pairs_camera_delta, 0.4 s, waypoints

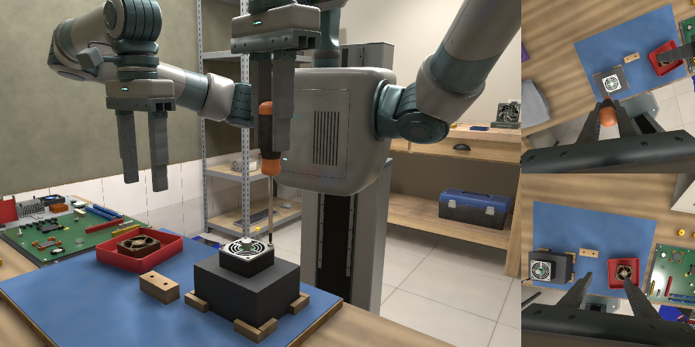R -197 11 645, 0 97 23, -77 -14 62, 74. L 15 -46 524, 0 97 23, -61 -18 77, 29. Base. Camera 340, 0 -97 -23

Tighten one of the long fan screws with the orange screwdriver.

R: position x=+0 y=+0 z=+0 | L: position x=+0 y=+5 z=+2 rotation rx=+0.0 ry=-60.1 rz=-14.1 grip=-29 | base forward=+0 left=+0 turn_left=+0.0
